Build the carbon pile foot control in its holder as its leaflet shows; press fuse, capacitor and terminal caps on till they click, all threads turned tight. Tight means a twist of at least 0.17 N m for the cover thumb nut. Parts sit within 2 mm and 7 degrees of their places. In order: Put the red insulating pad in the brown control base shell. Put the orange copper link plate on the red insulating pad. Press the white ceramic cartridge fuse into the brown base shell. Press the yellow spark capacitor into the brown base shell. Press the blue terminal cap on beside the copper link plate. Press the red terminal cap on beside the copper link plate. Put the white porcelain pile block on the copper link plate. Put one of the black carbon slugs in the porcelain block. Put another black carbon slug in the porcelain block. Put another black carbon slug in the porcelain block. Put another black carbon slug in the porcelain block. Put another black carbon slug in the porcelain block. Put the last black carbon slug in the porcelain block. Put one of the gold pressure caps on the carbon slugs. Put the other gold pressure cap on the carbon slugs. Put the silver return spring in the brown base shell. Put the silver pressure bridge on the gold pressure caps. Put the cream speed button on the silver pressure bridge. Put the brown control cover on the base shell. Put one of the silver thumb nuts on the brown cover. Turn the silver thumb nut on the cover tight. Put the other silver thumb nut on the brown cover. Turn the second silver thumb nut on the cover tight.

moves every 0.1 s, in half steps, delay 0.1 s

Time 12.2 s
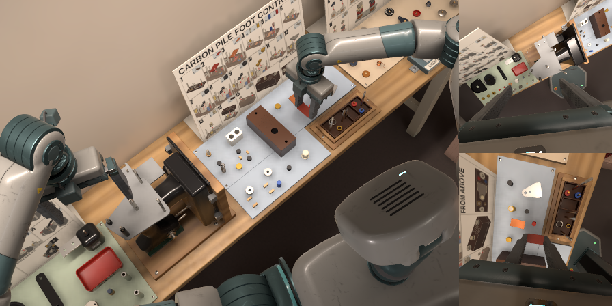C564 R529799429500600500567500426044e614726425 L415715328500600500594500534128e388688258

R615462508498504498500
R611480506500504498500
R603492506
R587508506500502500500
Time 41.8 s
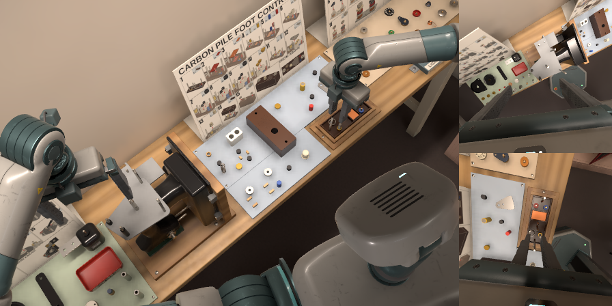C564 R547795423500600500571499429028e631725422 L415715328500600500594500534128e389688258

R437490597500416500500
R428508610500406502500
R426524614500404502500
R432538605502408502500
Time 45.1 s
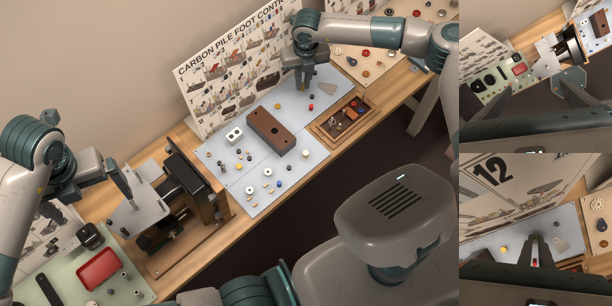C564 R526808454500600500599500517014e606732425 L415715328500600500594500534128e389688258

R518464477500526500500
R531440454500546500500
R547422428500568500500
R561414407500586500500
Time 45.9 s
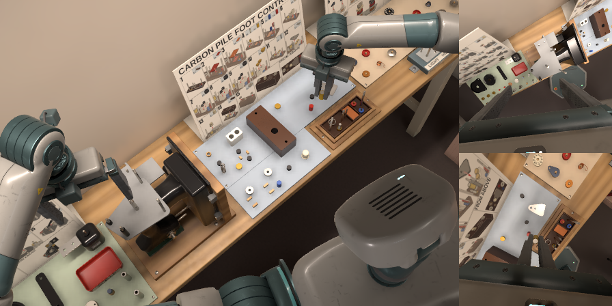C564 R540792434500600501587501450014e623724424 L415715328500600500594500534128e389688258

R541534437496562498500e537514491
R525554460498538498500e520526495 Le504492498
R515556481
R507544491500508500500
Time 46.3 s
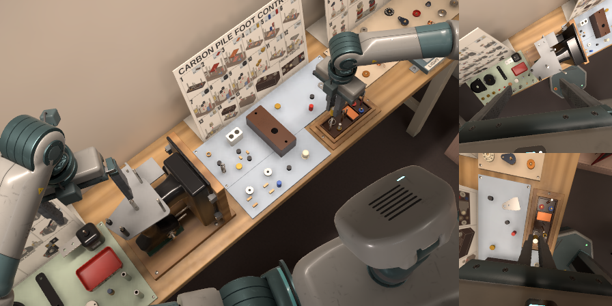C564 R546797424500600500566500425014e631726422 L415715328500600500594500534128e389689258

R504530496
hold
hold
hold
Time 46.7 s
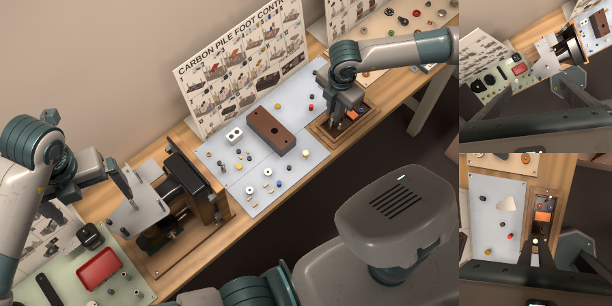C564 R546802424500600500564500423014e631729422 L415715328500600500594500534128e389688258

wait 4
R502500498
R502504498
R502512498
R502518500
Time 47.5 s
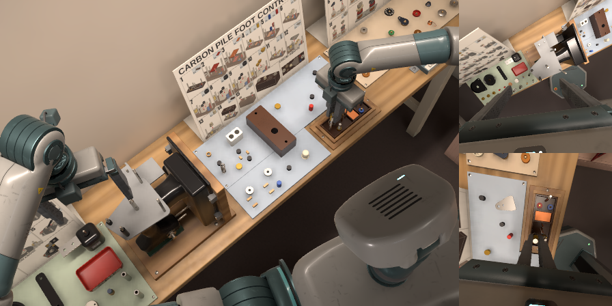C564 R546803424500600500564500423014e631730422 L415715328500600500594500534128e389688258

R502516500
R502512500
hold
hold
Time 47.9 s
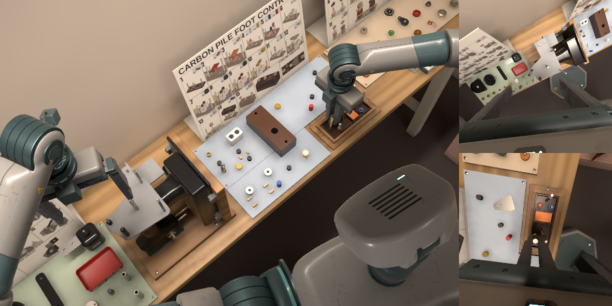C564 R546806424500600500564500423014e631731421 L415715328500600500594500534128e389688258

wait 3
R504502498
R504506498
R502508498
R502508500
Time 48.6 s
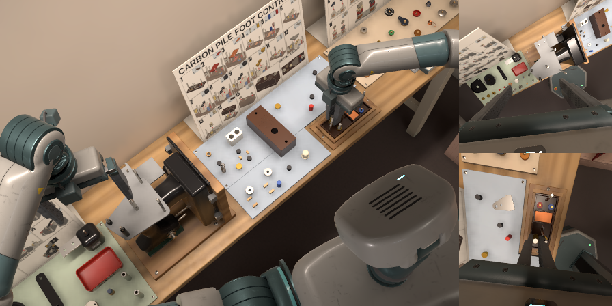C564 R546806424500600500564500423014e631732421 L415715328500600500594500534128e389688258

R502510500
R502512500
R502514498
R502518498
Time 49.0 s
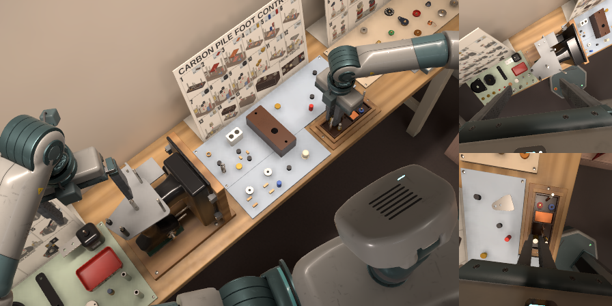C564 R546807424500600500564500423014e631732421 L415715328500600500594500534128e389687258

hold
hold
R502510500
R502506500
R502502500
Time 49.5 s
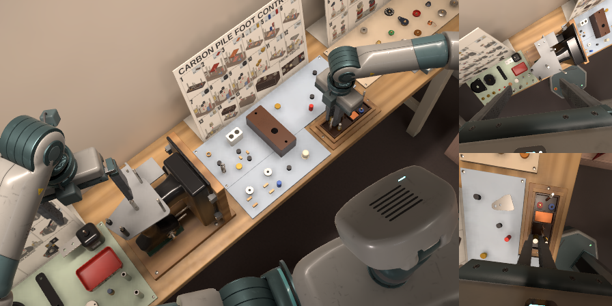C564 R546808424500600500564500423014e631733421 L415715328500600500594500534128e389687258

R502500500
hold
hold
hold
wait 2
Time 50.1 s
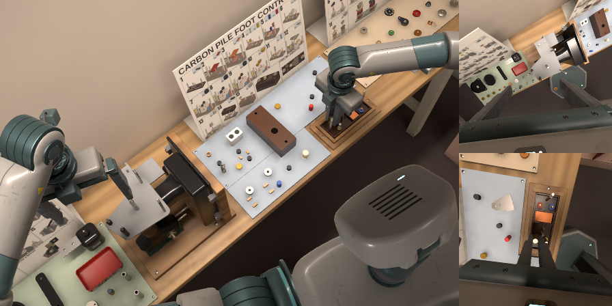C564 R546808424500600500564500423014e631733421 L415715328500600500594500534128e389688258

R502500498500500500510
R502500498500500500505
hold
hold
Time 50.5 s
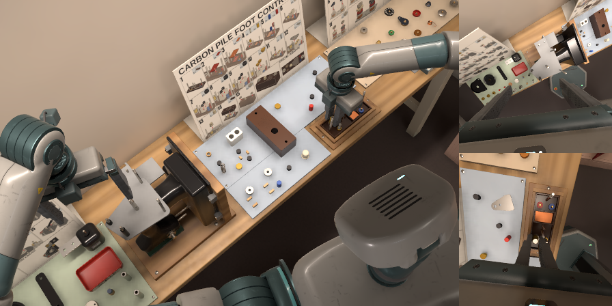C564 R546808424500600500564500423019e631733421 L415715328500600500594500534128e389688258

R502494500
R502486500
R502468500
R504444498
R502424498
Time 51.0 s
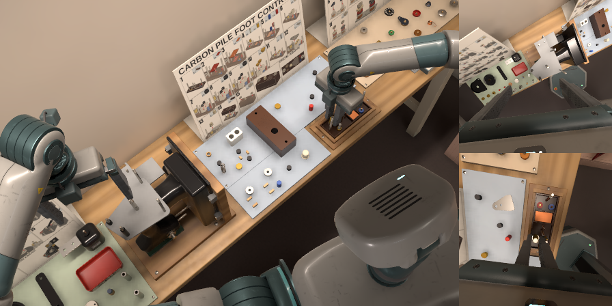C564 R546805424500600500564500423019e631731421 L415715328500600500594500534128e389688258

R502410500
R500412494e496448502 Le500496502
R493424488
R480444471
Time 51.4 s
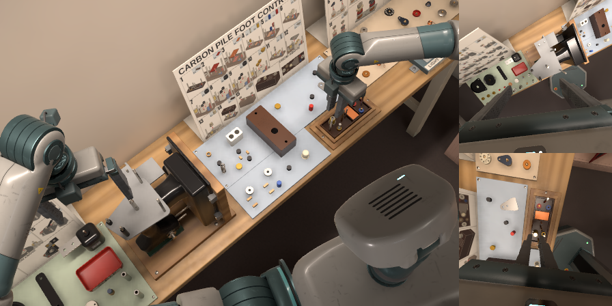C564 R546792424500600500564500423019e631723422 L415715328500600500594500534128e389687258

R460466449
R443486428
R429502413
R421516404
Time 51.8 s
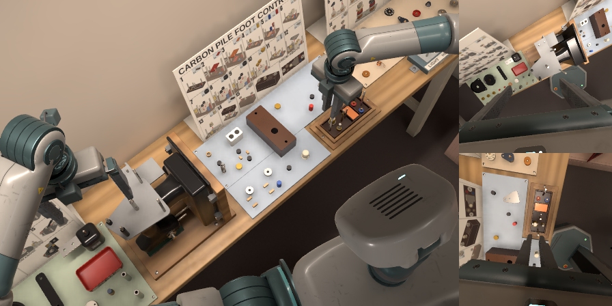C564 R541786417500600500564500423019e625720423 L415715328500600500594500534128e389687257

R418528398
R418538396e386526508
R418544394e380528503
R416546396e377534497
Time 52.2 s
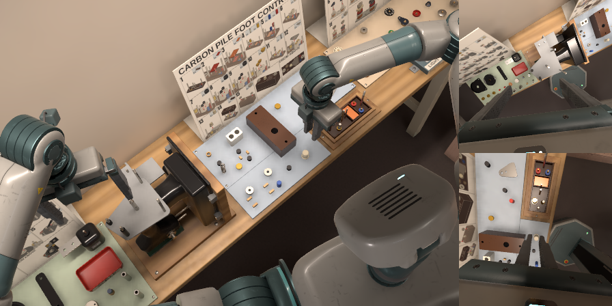C564 R527790402501600500564500423019e608723426 L415715328500600500594500534128e389687257

R416550394e375536491
R420546402
R429542411
R447534430
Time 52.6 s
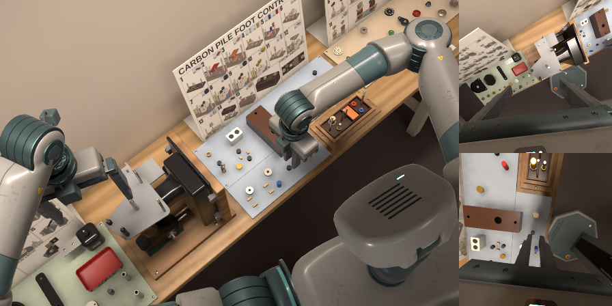C564 R513798385501600500564500423019e588728425 L415715328500600500594500534128e390687258

R464524453
R482512475
R493506488
hold
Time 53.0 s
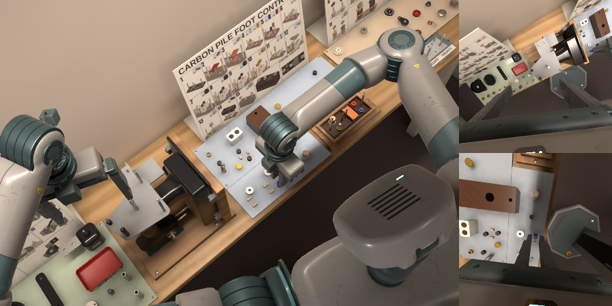C564 R506803376501600500564500423019e577732422 L415715328500600500594500534128e390687258

hold
hold
hold
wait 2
R502502498500500500506
